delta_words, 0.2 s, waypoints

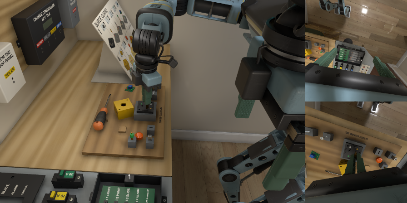R -9 485 626, 0 100 0, 46 0 -89, 7. L 143 227 209, 0 100 0, -1 0 -100, 110. Base. Camera 578, 1 62 79, 100 -2 0

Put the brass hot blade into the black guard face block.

R down 6 close 7 B500500500
